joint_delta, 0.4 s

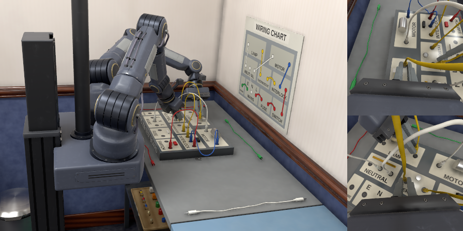R joints -62 70 -6 90 -76 21 98, 402 263 79, 50 29 -82, 50 -86 0, 11. L joints 56 61 53 79 -31 65 -94, 509 287 78, -1 -62 -79, -100 0 0, 11. Torso joints 534. Base. Camera -102 -1333 750, 27 89 -37, 96 -27 6

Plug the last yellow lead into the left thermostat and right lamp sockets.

R500498497504498497503489 L500499500501500500501489 B500500500
